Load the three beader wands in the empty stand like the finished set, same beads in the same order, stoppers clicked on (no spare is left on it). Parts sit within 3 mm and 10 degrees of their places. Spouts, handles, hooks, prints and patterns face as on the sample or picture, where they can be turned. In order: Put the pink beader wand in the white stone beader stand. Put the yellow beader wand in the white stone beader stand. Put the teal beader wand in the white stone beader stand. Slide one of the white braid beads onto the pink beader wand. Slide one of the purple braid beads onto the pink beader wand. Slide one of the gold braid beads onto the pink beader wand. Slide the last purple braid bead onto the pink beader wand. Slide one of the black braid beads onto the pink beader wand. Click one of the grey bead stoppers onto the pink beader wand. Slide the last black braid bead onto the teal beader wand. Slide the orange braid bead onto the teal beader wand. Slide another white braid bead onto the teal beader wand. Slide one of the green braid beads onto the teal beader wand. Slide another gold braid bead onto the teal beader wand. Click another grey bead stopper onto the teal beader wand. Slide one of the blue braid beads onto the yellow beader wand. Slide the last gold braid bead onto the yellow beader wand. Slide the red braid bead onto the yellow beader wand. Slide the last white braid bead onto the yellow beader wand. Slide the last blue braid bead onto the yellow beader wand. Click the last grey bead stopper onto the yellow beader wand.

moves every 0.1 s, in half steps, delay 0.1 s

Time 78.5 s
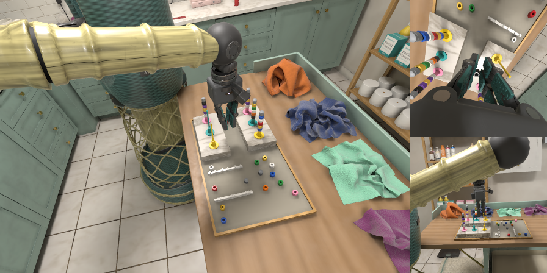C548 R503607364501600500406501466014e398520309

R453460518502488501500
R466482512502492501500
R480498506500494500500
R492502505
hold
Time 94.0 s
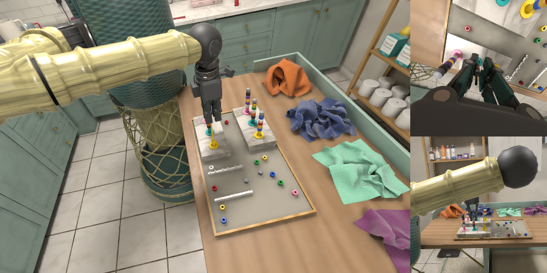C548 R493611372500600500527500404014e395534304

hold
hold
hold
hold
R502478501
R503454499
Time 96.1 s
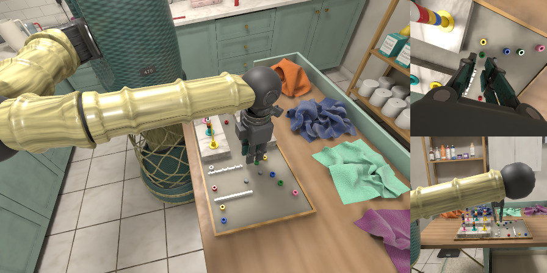C548 R522624341500600500527500404021e408546304

R500504500
hold
hold
R502516501
R502532501
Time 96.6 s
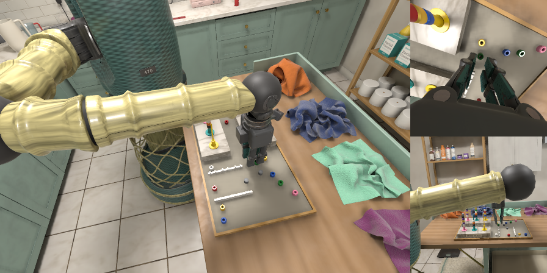C548 R522626340500600500527500404021e408547304

R500534500
R500524500
R500512500
hold
hold
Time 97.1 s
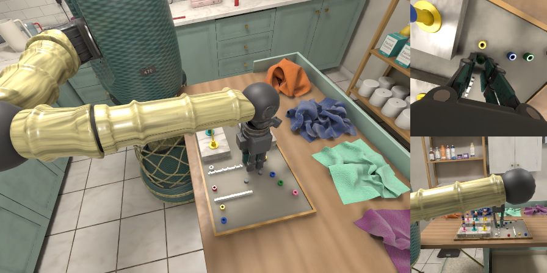C548 R522632341500600500527500404021e409550304

R500500500500500500479
hold
hold
hold
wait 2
R499478502e496496500
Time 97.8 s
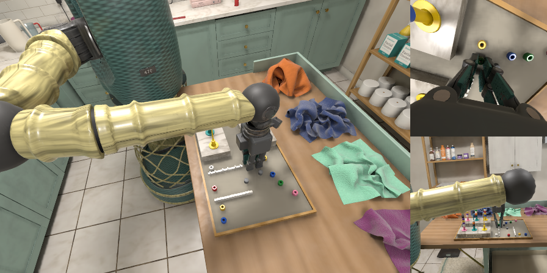C548 R522633340500600500527500404013e409550304

R498454503
R492430509
R483418515
R470416526
R460420534500500500500
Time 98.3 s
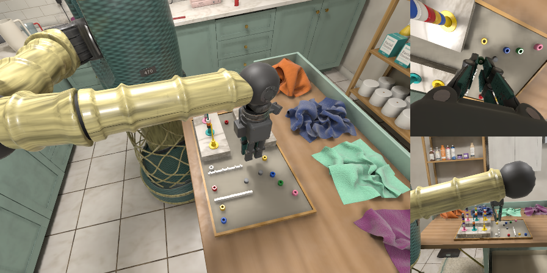C548 R520619342501600500527499404013e406543304

R449430544e461460499
R441440553e459468498
R434454556
R431462558
R428468561
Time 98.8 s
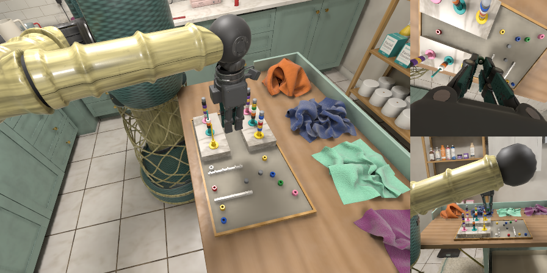C548 R506601354501600499527499404013e395532304

R429476560e462480500
R437488552e468490499
R447502543e477496500
R469512527
R487516513
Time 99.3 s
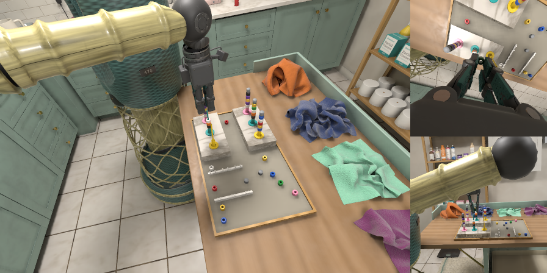C548 R488596369501600499527499404013e385526305

R497512505
hold
hold
hold
R501512498
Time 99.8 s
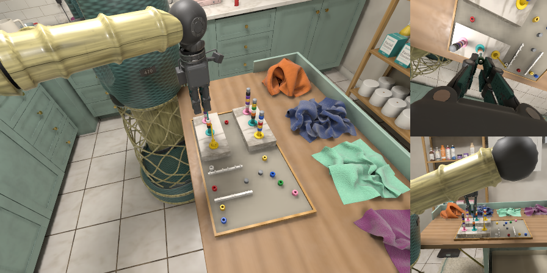C548 R486598370501600500527499404013e385527304

R500526500
R500538500
R502544501
R502536501
R500522500500500500510
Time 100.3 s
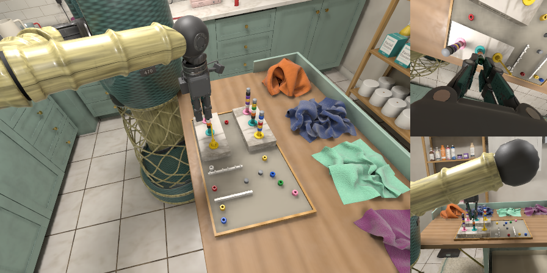C548 R486607370500600500527500404013e386531303

R499510502500500500508
hold
hold
hold
hold
R500478500e496496500
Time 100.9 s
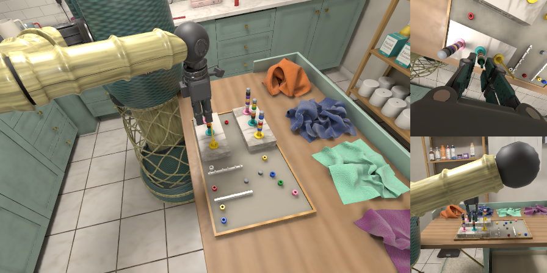C548 R486609370500600500527500404022e387532303

R500454500
R500430500
R506422499
R528448485
R553488467e529506502
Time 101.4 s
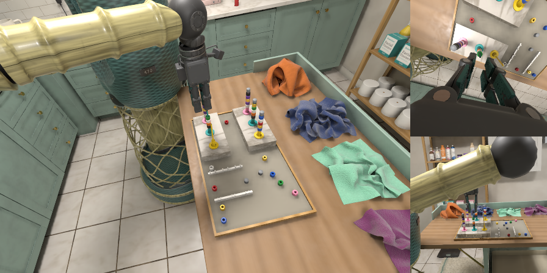C548 R487594370501600499527499404022e385525305

R569526458e544528497
R571546455e549534498
R570554456e549538498
R569558458
R569560458
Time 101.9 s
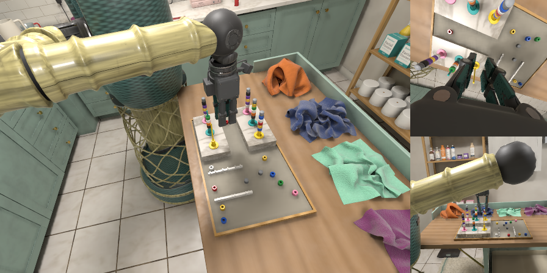C548 R505602359500600500527500404022e396531305

R570560456
R569558458
R566558459
R557554465
R546546472
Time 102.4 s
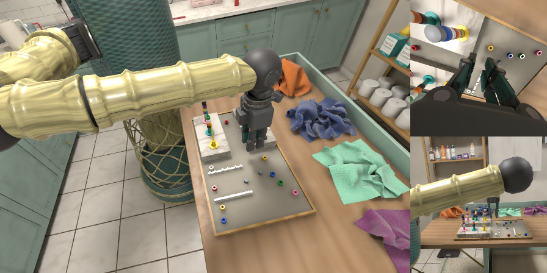C548 R524618347500600500527500404022e410541306

R527534484
R509526494
R501514498
Re497508498
hold
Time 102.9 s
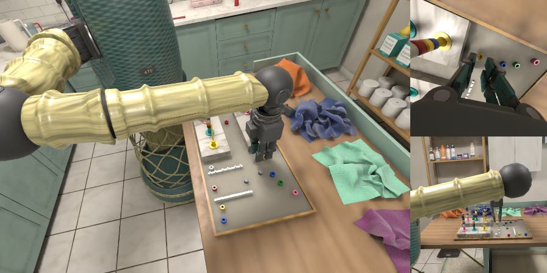C548 R529625344500600500527500404022e415546307

hold
R500518500
R500534500
R500534500
R500524500
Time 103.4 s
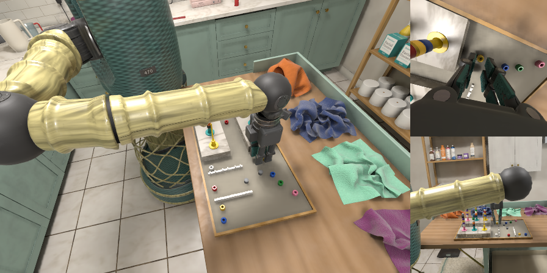C548 R529630344500600500527500404022e415549306

R501512503
hold
hold
R500500500500500500478
hold
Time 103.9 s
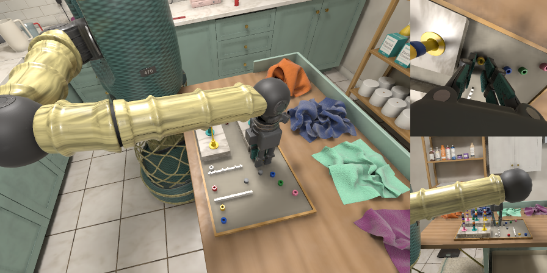C548 R529633344501600500527500404022e416551306

hold
hold
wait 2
R495478504
R487456509
R472438518
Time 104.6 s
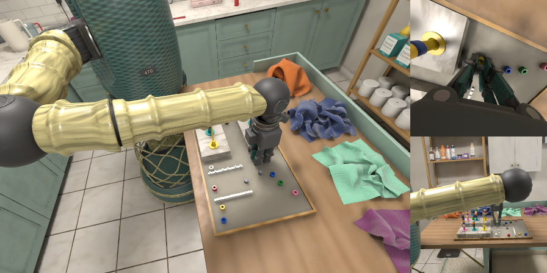C548 R528631344501600500527500404014e415550306

R457432527e464464494
R444430533
R439434537
R437436541
R433438543
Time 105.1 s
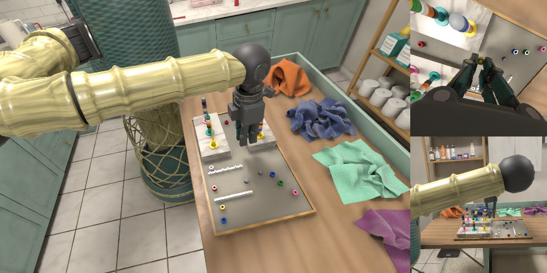C548 R516613352501600499527499404014e405539305

R432440545
R430442544e452470498
R429448545
R429458545
R437480541
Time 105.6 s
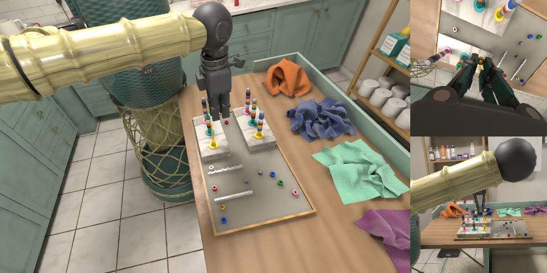C548 R497597364501600499527499404014e391528305

R448504534
R469520519
R490522505
R499514502
hold
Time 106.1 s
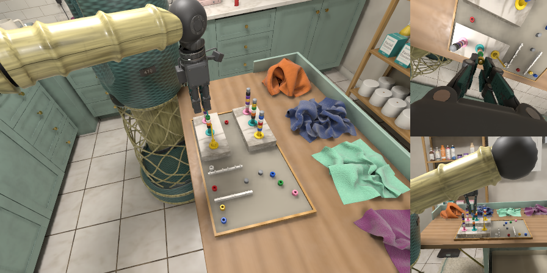C548 R486598370501600500527500404014e385527304

R500500500
hold
R500502500
R500512500
R500522500
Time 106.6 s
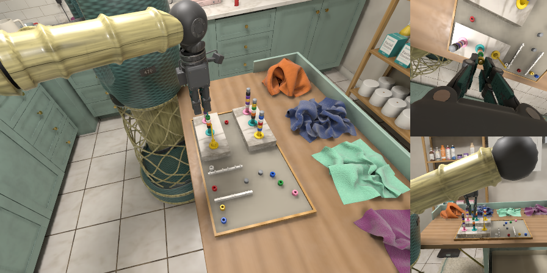C548 R486599370500600500527500404014e385527304

R502524501e505516496
R502520501e505518496
R500518500
R500518500500500500510
R500510500500500500507
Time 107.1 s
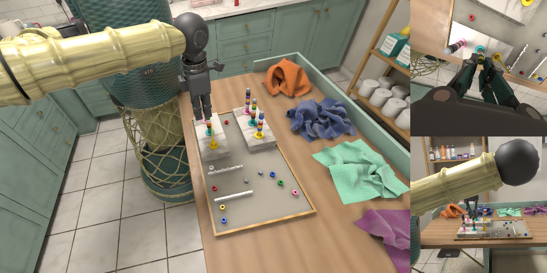C548 R486605370500600500527500404014e386531303

hold
hold
hold
R502500501
hold
hold
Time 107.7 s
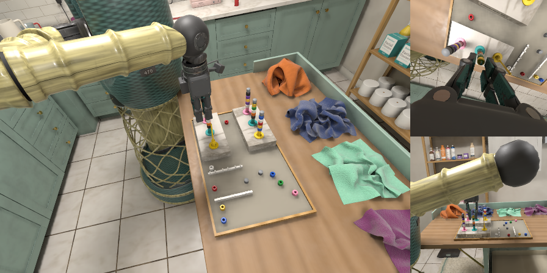C548 R486605370500600500527500404021e386531303

hold
R500476500
R502452497
R513434480
R524432458e490478505
R536468435e497502498
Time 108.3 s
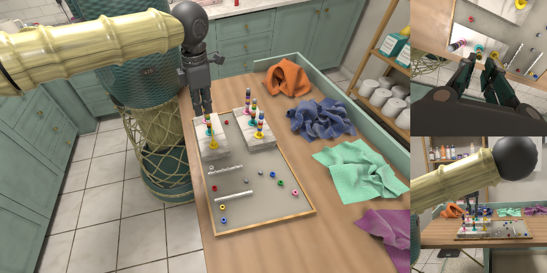C548 R487596368501600500527500404021e385526305

R544514422e507526493
R547548418
R546560423
R543568428
R540572428
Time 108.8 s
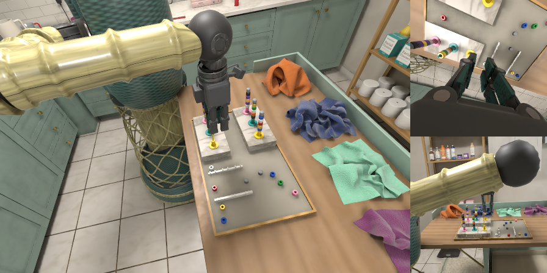C548 R499600349500600500527500404021e387532303

R540574428e520550491
R538572432e521552492
R534566441
R529558450
R520546468
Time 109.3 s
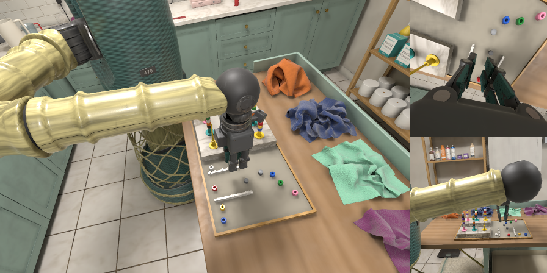C548 R509618330500600500527500404021e393545301

R511530483
R503516495
hold
hold
R500500500
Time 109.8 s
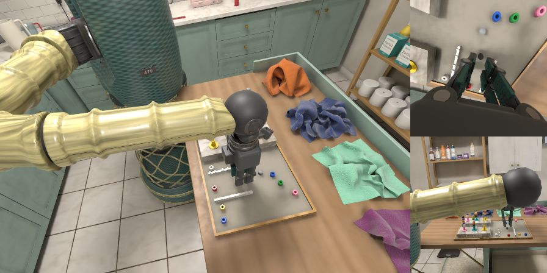C548 R512625325500600500527500404021e395548301

R500502500
R500516500
R500532500
R500534500
R501524498
R500512500
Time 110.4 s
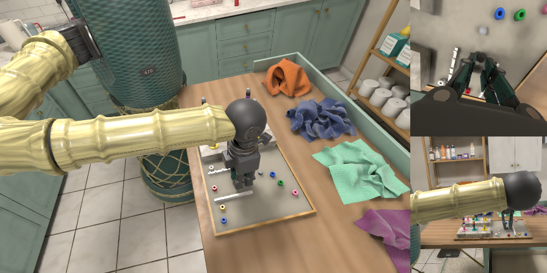C548 R512631325500600500527500404021e395551301

hold
hold
R500498500500500500479
hold
hold
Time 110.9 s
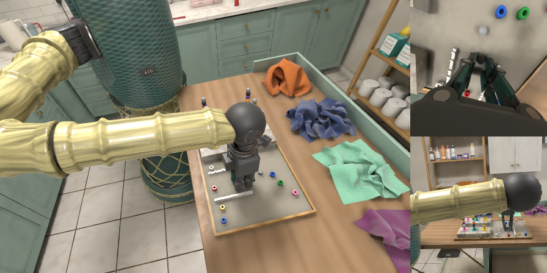C548 R512632325501600500527500404018e395552300

hold
hold
hold
R501478503500498500500
R500454504500494500500e494482501
R494428513500488500500e487472501
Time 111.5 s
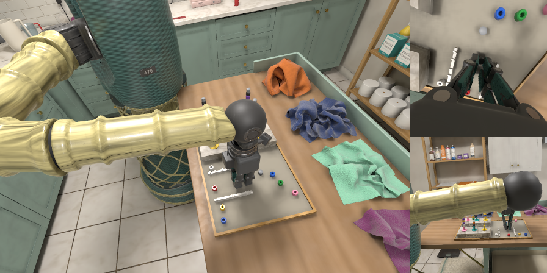C548 R512629325501600500528500404012e395551301

R488414523500482500500
R478414538500478500500
R471420553500478500500
R464432565499478502500
R460444572501478503500
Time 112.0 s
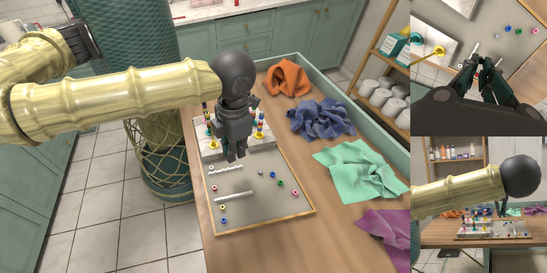C548 R506607335501600499545498411012e390540302

R456456578502478501500e482480503
R453464582502476501500
R451470585502476501500
R454474584502478501500
R458488578501482503500e499492502
